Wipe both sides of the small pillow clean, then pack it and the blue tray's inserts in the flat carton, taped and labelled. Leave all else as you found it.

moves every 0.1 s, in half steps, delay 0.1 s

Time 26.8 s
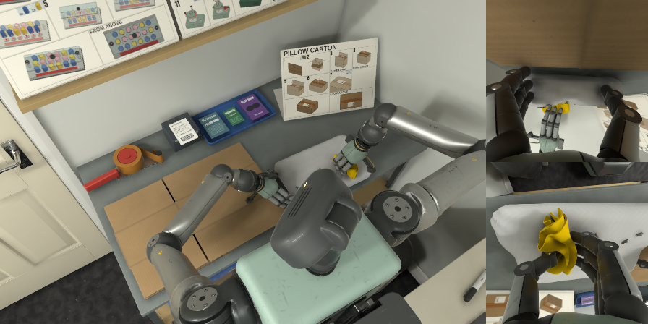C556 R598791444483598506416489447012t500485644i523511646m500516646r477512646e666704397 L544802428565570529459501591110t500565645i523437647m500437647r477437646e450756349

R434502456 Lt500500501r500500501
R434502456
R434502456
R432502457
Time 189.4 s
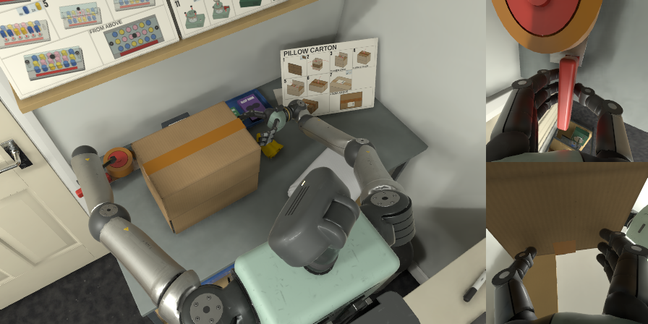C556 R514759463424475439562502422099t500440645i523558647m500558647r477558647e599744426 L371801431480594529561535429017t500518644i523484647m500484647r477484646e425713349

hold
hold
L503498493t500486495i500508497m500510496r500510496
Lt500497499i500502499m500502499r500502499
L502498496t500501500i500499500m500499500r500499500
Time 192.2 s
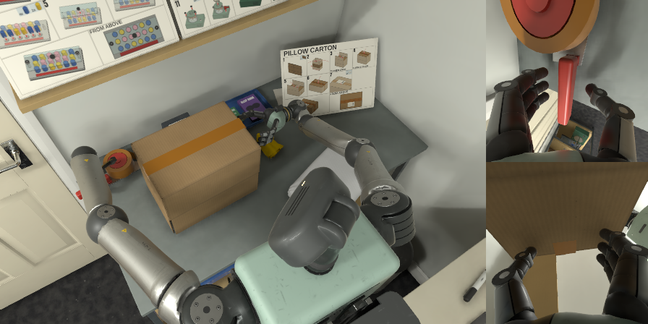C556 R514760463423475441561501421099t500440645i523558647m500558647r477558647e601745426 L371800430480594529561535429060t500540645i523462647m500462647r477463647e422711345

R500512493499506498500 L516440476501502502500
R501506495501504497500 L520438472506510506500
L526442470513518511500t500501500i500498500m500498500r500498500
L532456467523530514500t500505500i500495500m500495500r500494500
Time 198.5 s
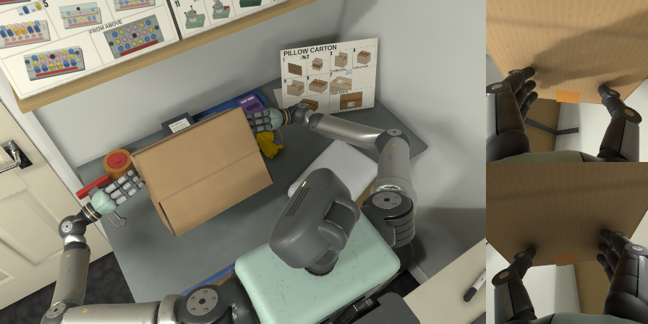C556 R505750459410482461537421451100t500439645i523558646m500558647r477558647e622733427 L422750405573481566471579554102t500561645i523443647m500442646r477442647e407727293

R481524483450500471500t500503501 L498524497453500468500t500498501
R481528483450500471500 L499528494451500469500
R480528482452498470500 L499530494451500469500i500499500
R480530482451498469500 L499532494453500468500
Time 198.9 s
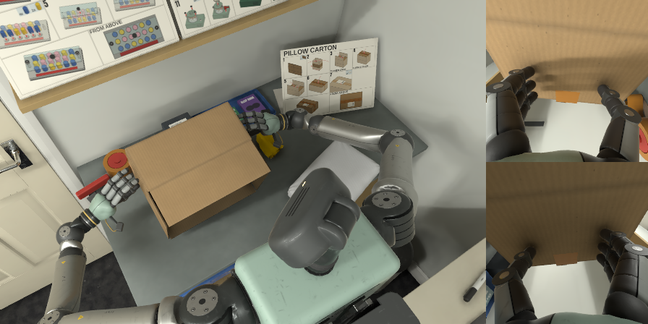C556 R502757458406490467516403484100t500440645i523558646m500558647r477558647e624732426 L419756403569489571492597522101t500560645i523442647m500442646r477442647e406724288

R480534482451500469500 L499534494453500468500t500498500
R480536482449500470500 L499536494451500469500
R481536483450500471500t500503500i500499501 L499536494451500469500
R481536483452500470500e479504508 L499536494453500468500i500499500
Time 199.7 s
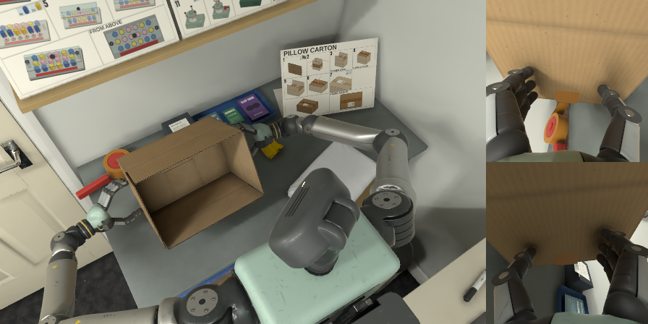C556 R496774454407511466471420553100t500440645i523558647m500558647r477558647e620733427 L414773399569510572537580453101t500560645i523441647m500442646r477442647e406722285

R484530481451500469500 L500530493453498468500
R484532481452500470500 L503532493453500468500i500501500
R485536483451500469500t500503501 L504536495451500469500
R486538485452500470500i500498500 L505538497453500468500
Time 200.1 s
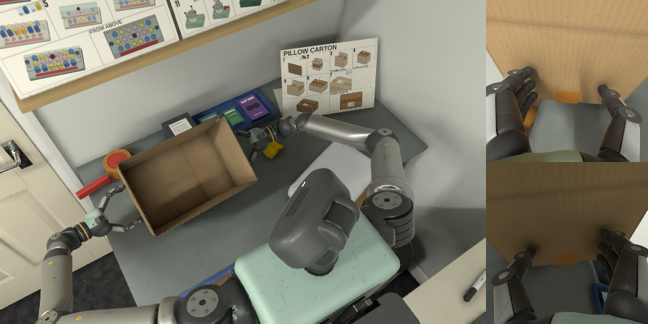C556 R494783451411520459454458578100t500440644i523559647m500558647r477558647e613734429 L412782396573520566554542427101t500560645i523440646m500442646r477442647e405722289

R487538487452502470500 L505540497453500468500t500497501i500502500
R489540486455502471500 L508542498454498469500
R490538487466500478500 L509538499466498478500
R491534489477502486500t500504502 L510534501479500485500
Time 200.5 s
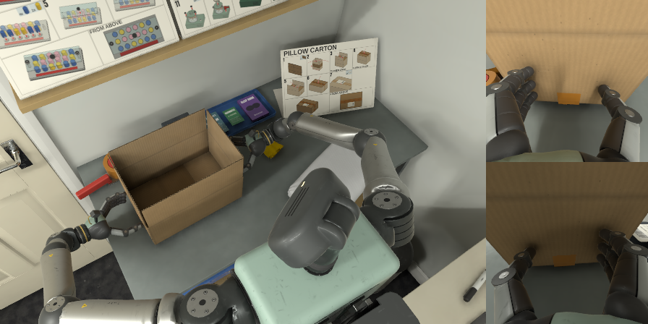C556 R493791450415524452449491586100t500440645i523557647m500558647r477558647e605736429 L411790395577524559559508420101t500560645i523441646m500442646r477442647e406724296

R492524491489502493500t500504501 L511526503489498493500
R493514492 L511516503
R493504492 L512506504500498500500
Ri500500499
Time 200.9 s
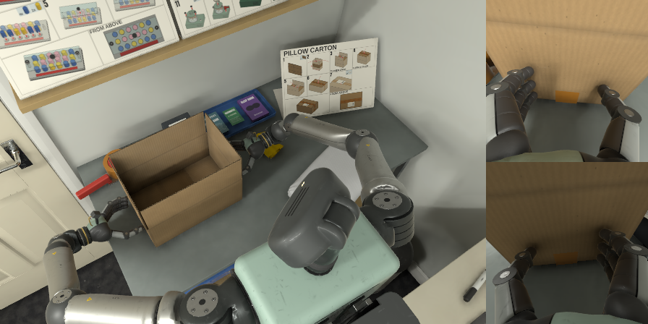C556 R493796450417525450449499586099t500441645i523558647m500558647r477558647e600737430 L411795394578524557559500419101t500560645i523441646m500442646r477442647e407727300

Li500502501
hold
R494498494 L509500504t500497500
R501498497498504501500t500502501i500501501 L504500500
R510498506500504500500 L496500493
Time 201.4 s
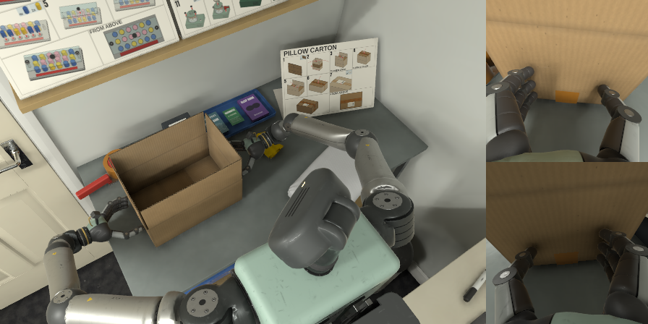C556 R493796449417525450448500586098t500441645i523557646m500558647r477558647e599737430 L411795394578524558559500419101t500560645i523442647m500442646r477442647e407728301

R534494517504502500500 L487496475500500504500
R559488528513498499500t500501500i500497500r500499500 L483488452499502510500t500501500i500500499
R587472537532490495500t500503499i500494500m500496499r500495500 L502476422499506522500t500502500i500499500
R606458541549484489500i500491500m500493500r500492500e559402521 L529466396500512531500
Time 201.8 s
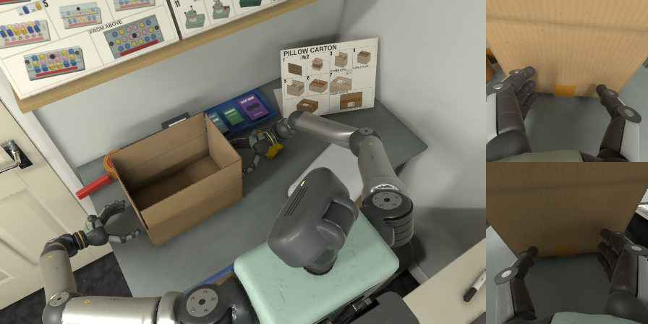C556 R500795453417527451448496585097t500443646i523558647m500558647r477558647e604735430 L408795389578527557559502419098t500558645i523443647m500442646r477442647e406725297

R623448546560480487500i500495500m500491500r500495500 L546460377499514538500i500499500
R630446546565478487500i500495500m500495500r500495500 L555458369499514540500e512432372
R628448547566478486500t500501500i500497500m500496500r500496500 L560460371499516538500
R626448548566476486500t500502500 L564464380501518537500
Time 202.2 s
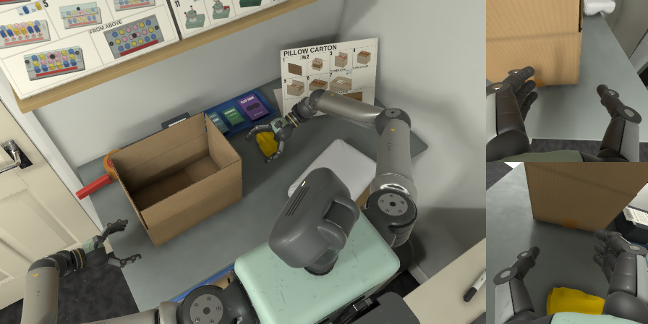C556 R525786463427553458436468570086t500446645i523551647m500550647r477551647e619713432 L416788365572547551550516415100t500559645i523442647m500442646r477442647e406707271

R623448546561474482500t500504500 L575474415509514530500
R624448547559474479500t500501500 L590486448515510521500
R625446549555470474500t500505500i500497500m500497500r500497500e534430475 L610500486525506511500e539512437
R622446548550468470500t500501500i500499500m500500499r500499500e521442481 L624510517532504502500e523512465
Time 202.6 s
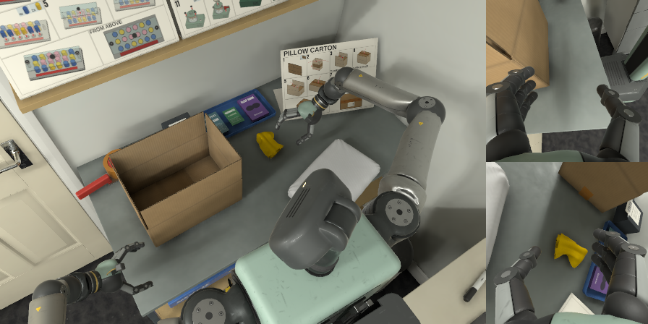C556 R552775474440577478421450536083t500448645i523549647m500548647r477548647e634695426 L432782346564559549537532413100t500559645i523442647m500442646r477442647e417706245

R619444550549468466500t500503500i500499500m500499500r500499500e519456482 L631514532536502497500e506508490
R622446548548468464500t500501500i500501500m500501500r500501500 L636518537538500494500e488504519
R622444548546468463500 L635518538541500494500e465504554
R621444547546468463500 L634518537539500495500e445510598
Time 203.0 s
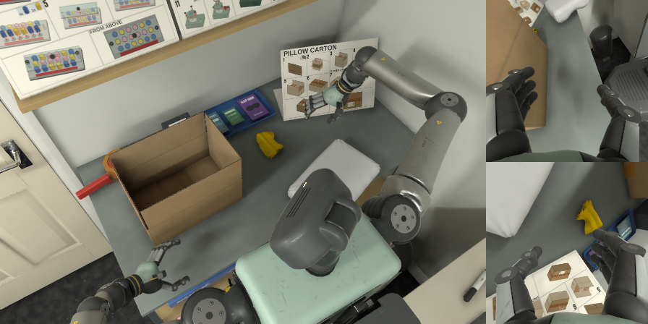C556 R579764485462593498407462498080t500450645i523547647m500547647r477547647e641686421 L461785352566545561536553423100t500559645i523442647m500442646r477442647e419708243

R618446546546468463500 L631518536538500494500e436526643
R614450544544470464500 L625518535536500495500
R606454541541474466500 L630522534537500496500
R593458535536476471500 L635520536539498495500
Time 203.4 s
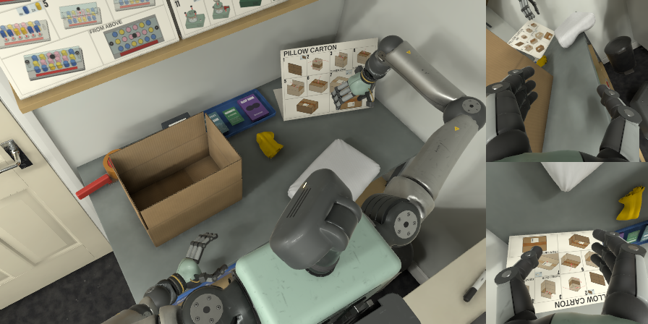C556 R608753497486595528406496465080t500450645i523548647m500548647r477547647e652684411 L493789362568521571538573442100t500559645i523442647m500442646r477442647e406720279

R570468523527482479500 L636520537539498495500e541646639
R545478513518490487500 L635520536539500495500e567646612
R520486507509494492500 L634516534536498502500e584640559
R505494501504498495500 L637512535532492511500e596636517
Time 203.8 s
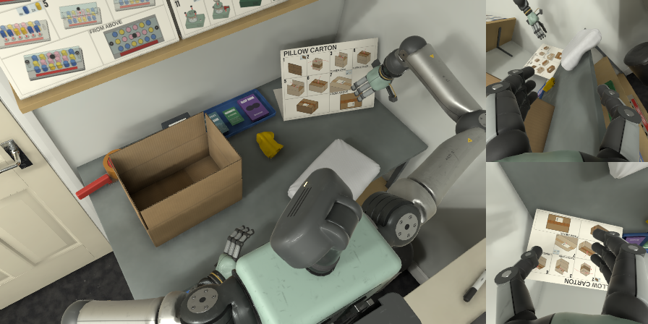C556 R621747503494590543412515455080t500450645i523548647m500548647r477547647e658688407 L522793370568498573540585465100t500559645i523442647m500442646r477442647e418751302

L636506533527482526500e607624511
L638500529520472542500e622612525
R501496497 L628494524514468550500e635598524
L615492520507468551500e647588512
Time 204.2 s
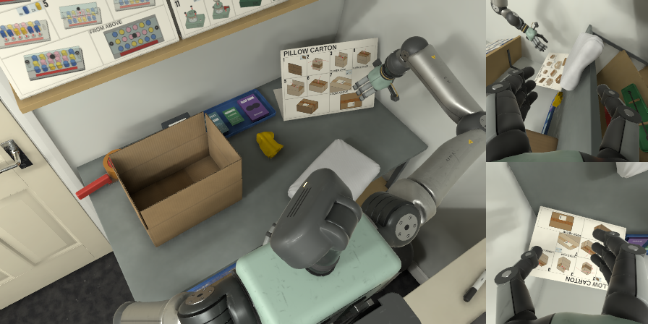C556 R621747503495590544412517455080t500450645i523548647m500548647r477548647e658688407 L551793378557498582522597487100t500559645i523442647m500442646r477442647e444775306

L587494513504474542500e631566501
L553494508502482527500e596540496
L525496503502490515500
hold
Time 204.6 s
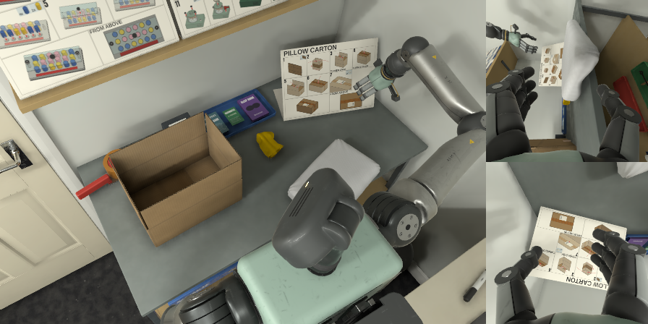C556 R622747503495590544412517455080t500450645i523548647m500548647r477547647e657688407 L566793381542508590499600492100t500559645i523442647m500442646r477442647e463784306

hold
L501498497
hold
L508500514
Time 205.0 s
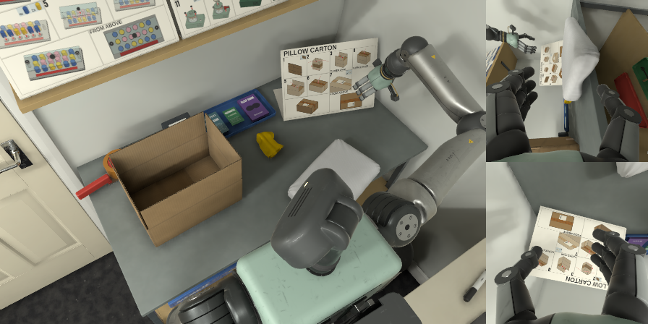C556 R621747503495590544412517455080t500450645i523548647m500548647r477548647e657688407 L567792381540509591496600492100t500559645i523442647m500442646r477442647e465785306

L514504536500498500500
L527518549
L538536552
L542534554e548502537
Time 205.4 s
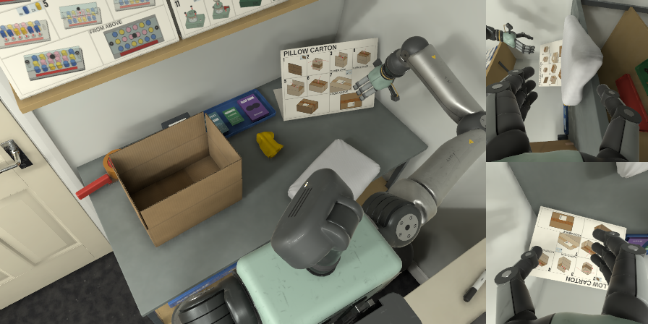C556 R621747503495590544412517455080t500450645i523548647m500548647r477547647e657688407 L572795390539509592496600492100t500559645i523442647m500442646r477442647e472786311

L544522558e549498543
L536508553e542496535
L528502544t500499500i500501500m500501500e535496528
L521500532t500496500i500504500m500505500r500504500e524496521
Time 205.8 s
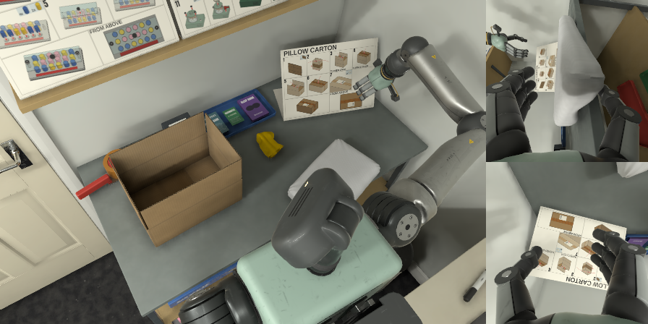C556 R622747503495590544412517455080t500450645i523548647m500548647r477547647e657688407 L580800401539508592497600492100t500559645i523442647m500442646r477442647e480785317

L515498521t500492500i500507500m500508500r500507500e518496515
L508498509t500489500i500510500m500511500r500510500e511498510
Li500511500m500512500r500511500
Lt500493500i500512500m500512500r500512500
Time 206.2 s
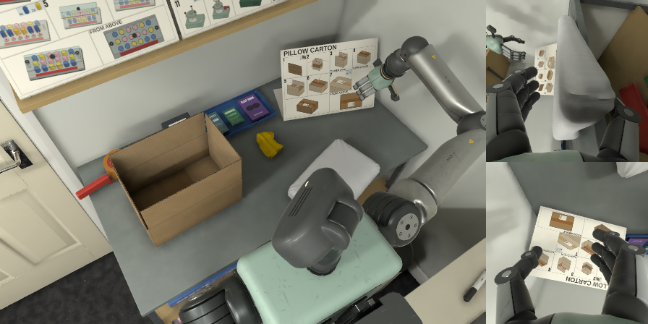C556 R621747503495590544412517455080t500450645i523548647m500548647r477548647e657688407 L584800407539509591496600492087t500553645i523448647m500449646r477448647e484785320

Lt500495500i500512500m500512500r500512500
Lt500494500i500512500m500512500r500512500
Lt500492500i500512500m500512500r500512500
Lt500491500i500512500m500512500r500512500
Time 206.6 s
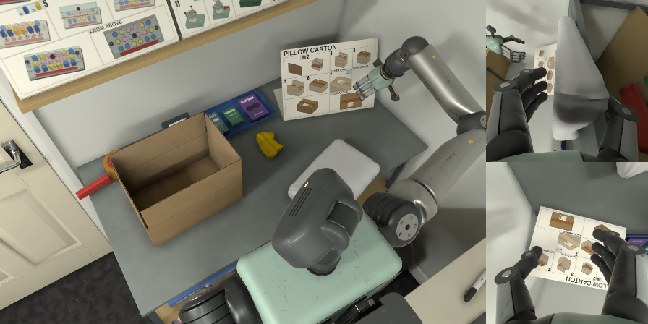C556 R621747503495590544412517455080t500450645i523548647m500548647r477548647e657688407 L584800407540509591496600492065t500547645i523464647m500464646r477464647e484785320

Lt500490500i500512500m500512500r500512500
Lt500489500i500512500m500512500r500512500
L496498498t500500499i500512500m500512500r500513500
Li500513499m500513499r500514499
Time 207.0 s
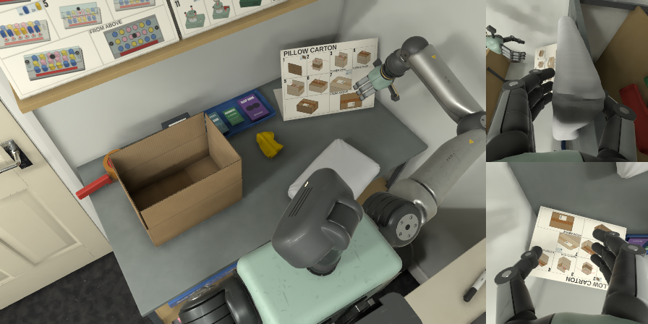C556 R621747503495590544412517455080t500450645i523548647m500548647r477548647e657688407 L584800407540509591496600492051t500542645i523473647m500474647r477473647e484785320

Lt500501500i500514499m500514499r500502499
Lt500489500i500504498m500503498r500505498
Lt500477498i500507497m500507497r500509496
Lt500467494i500511494m500511494r500515494
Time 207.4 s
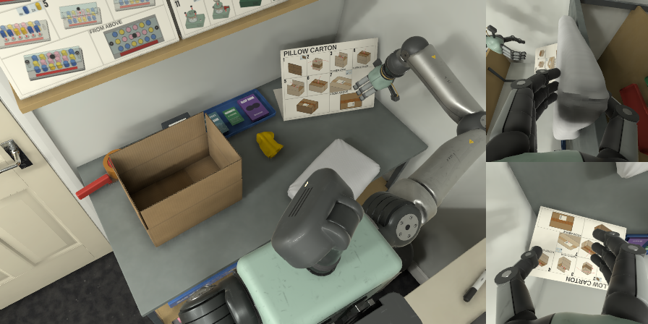C556 R621747503495590544412517455080t500450645i523548647m500548647r477548647e657688407 L583800407540509591496600492050t500548645i523481648m500481648r477478647e483785320

Lt500469494i500513495m500513495r500515495
Lt500472493i500514495m500514495r500516495
Lt500474493i500515495m500514496
Lm500514496r500516495
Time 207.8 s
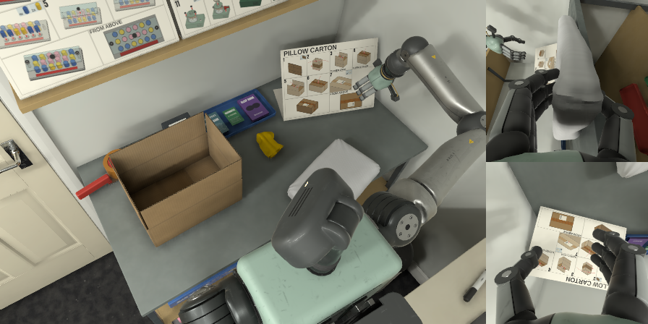C556 R621747503495590544412517455080t500450645i523548647m500548647r477547647e657688407 L583800407540509591496600492036t500536644i523481646m500482646r477481646e483785320

Li500515495
Lt500476493i500515495m500514495r500515495
Lr500515495
Li500515495
L498496497r500515495
L499486498
L497474499t500476493m500513495
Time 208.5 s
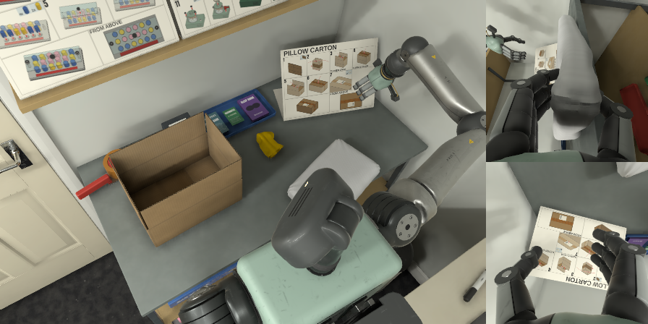C556 R621747503495590544412517455080t500450645i523548647m500548647r477548647e657688407 L583800407540509591496600492030t500533644i523484646m500485646r477484646e483785320

L495454503i500514495r500514495
L494436506i500514495
L492422507r500513495e490490522
L487412505i500514495m500513495e489488528
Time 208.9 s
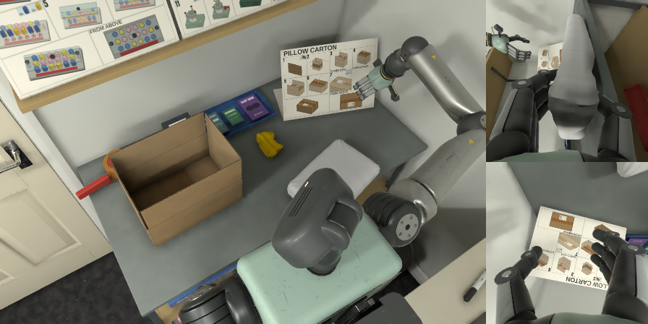C556 R621747503495590544412517455080t500450645i523548647m500548647r477547647e657688407 L582789408540509591496600492028t500531643i523485646m500486646r477486646e481784323

L482402506r500513495e488486526
L476394507502500499500i500514495m500513496e484484528
L464388510503504498500t500478494i500514495e469478535
L453392514506510499500i500515495r500513496e440468540
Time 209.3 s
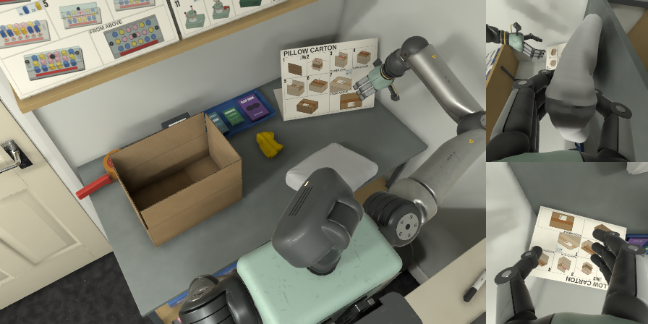C556 R621747503495590544412517455080t500450645i523548647m500548647r477547647e657688407 L579770410540509591496600492026t500530643i523486646m500487646r477488646e478781328

L435400525510518501500t500478494m500514495e392444546
L420410534514526503500i500516494r500514495e348414546
L409422538516534504500t500478493m500515494e325382535
L404432541516538504500r500514494e333362513
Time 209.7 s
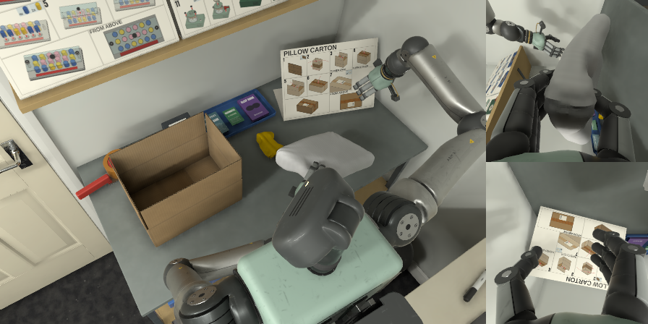C556 R621747503495590544412517455080t500450645i523548647m500548647r477548647e657689407 L563747416553504584493600499023t500528643i523487647m500487647r477489647e447763338

L399434542515542505500
L402434542515542505500i500515494
L398434544515542505500t500478493
L397432545515542505500
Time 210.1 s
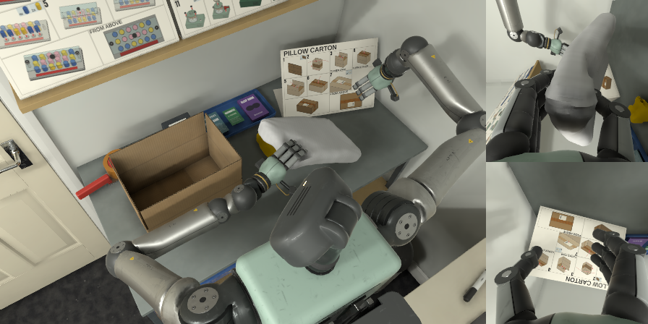C556 R621747503495590544412517455080t500450645i523548647m500548647r477548647e658689407 L545735424573499568491599511022t500528643i523487647m500488646r477490646e426741336

L397434538514538503500i500515494e464420494
L395438528512532504500e474432495
L391444509507520503500t500478493
L392454487503506501500
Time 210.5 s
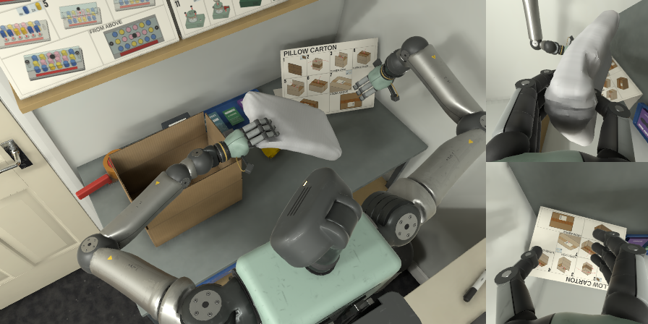C556 R621747503495590544412517455080t500450645i523548647m500548647r477548647e658689407 L523721432589498545491597523022t500528643i523488647m500488646r477490646e416723333

L391462465498494501500
L390466452496488500500m500514494
L389468447495484499500r500513494e467474406
L388468448495484499500
